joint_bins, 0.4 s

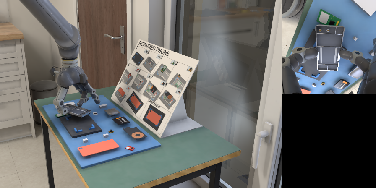R joints -17 47 -14 98 8 42 -53, 628 68 51, 1 2 -100, 83 56 2, 48, tips 0 -37 159, 30 107 170, 0 34 161, -30 107 170. Torso joints 798. Base. Camera 408 -1069 553, 38 85 -36, 91 -40 0

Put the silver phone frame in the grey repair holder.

131 133 110 128 149 129 177 55 128 128 128 128 128 128 128 128 128 128 128 128 128 128 128 128
